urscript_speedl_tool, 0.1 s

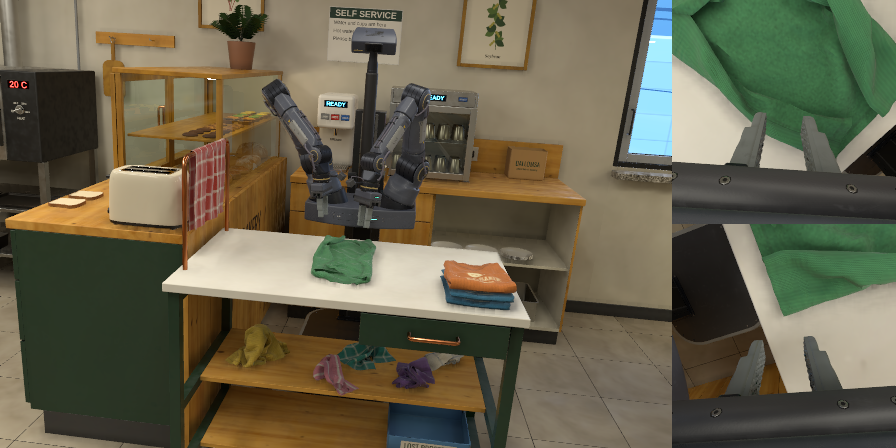R -16 567 2204, 10 99 -3, -34 0 -94, 36. L 135 566 2076, -9 99 -12, -47 7 88, 33. Base. Camera 1452, 2 27 96, 100 -6 0

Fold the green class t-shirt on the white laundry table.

speedl(in_tool([0.021, -0.003, 0.012, -0.01, 0.06, -0.25]), a=5) # right
rq_move(171) # right
speedl(in_tool([-0.146, 0.098, -0.036, -0.21, -0.12, 0.63]), a=5) # left
rq_move(179) # left
set_base([0.000, 0.000, 0.00])
